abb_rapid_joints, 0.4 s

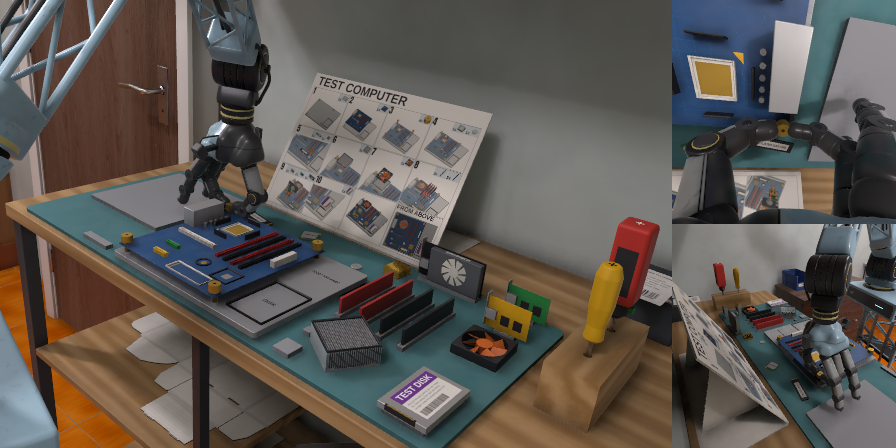R joints -22 39 19 95 -11 47 -62, 629 435 40, -2 7 -100, -29 95 8, 10, tips 0 -19 157, 30 98 175, 0 14 159, -30 95 176. Torso joints 464. Base. Camera 79 -598 514, 57 73 -39, 80 -59 8
MoveAbsJ [-22.2,38.8,19.2,94.9,-10.7,46.7,-62.2], vmax, fine, tool0;
g_MoveTo 9.6;
Set_thumb [0.0,-18.8,157.2];
Set_index [30.3,98.0,175.4];
Set_middle [0.0,14.1,158.9];
Set_ring [-30.3,94.5,176.0];
Set_torso [463.9];
Set_base [0.0,0.0,0.0];

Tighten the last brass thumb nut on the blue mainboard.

MoveAbsJ [-24.5,38.0,16.1,95.4,-8.6,45.5,-51.9], vmax, fine, tool0;
g_MoveTo 0.0;
Set_thumb [0.0,-1.5,147.2];
Set_index [30.3,97.6,175.5];
Set_middle [0.0,-11.8,141.9];
Set_ring [-30.3,94.6,175.7];
Set_base [-0.1,0.0,0.0];
